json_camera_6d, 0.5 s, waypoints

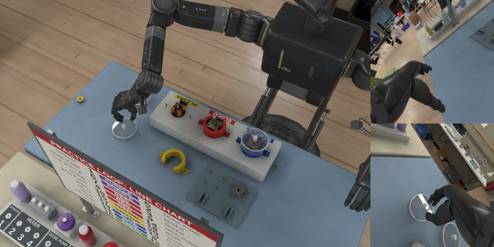R -222 -20 1390, 0 57 82, -100 -2 2, 24, tips 15 27 125, 24 66 125, 6 66 125, -10 40 66, -21 39 60. L 514 198 1116, 0 59 81, 53 -69 50, 96, tips 15 12 123, 21 -106 124, 4 -106 125, -13 -107 122, -28 -104 102. Base. Camera 1200, 0 -59 -81
{"right": {"position": [-0.222, -0.020, 1.390], "rotation": [-0.030, 0.825, -0.565, -1.000, -0.022, 0.020], "gripper": 0.024, "thumb": [0.015, 0.027, 0.125], "index": [0.024, 0.066, 0.125], "middle": [0.006, 0.066, 0.125], "ring": [-0.010, 0.040, 0.066], "little": [-0.021, 0.039, 0.060]}, "left": {"position": [0.514, 0.198, 1.116], "rotation": [-0.851, -0.426, 0.307, 0.525, -0.689, 0.499], "gripper": 0.096, "thumb": [0.015, 0.012, 0.123], "index": [0.021, -0.106, 0.124], "middle": [0.004, -0.106, 0.125], "ring": [-0.013, -0.107, 0.122], "little": [-0.028, -0.104, 0.102]}, "base": [0.000, 0.000, 0.000]}

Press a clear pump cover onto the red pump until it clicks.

{"right": {"position": [-0.239, -0.010, 1.405], "rotation": [-0.031, 0.812, -0.583, -1.000, -0.028, 0.014], "gripper": 0.024, "thumb": [0.015, 0.028, 0.124], "index": [0.024, 0.065, 0.125], "middle": [0.006, 0.065, 0.125], "ring": [-0.010, 0.040, 0.065], "little": [-0.021, 0.039, 0.059]}, "left": {"position": [0.514, 0.198, 1.117], "rotation": [-0.851, -0.427, 0.306, 0.525, -0.690, 0.498], "gripper": 0.096, "thumb": [0.015, 0.012, 0.123], "index": [0.021, -0.106, 0.124], "middle": [0.004, -0.106, 0.125], "ring": [-0.013, -0.107, 0.122], "little": [-0.028, -0.104, 0.102]}, "base": [0.000, 0.000, 0.000]}
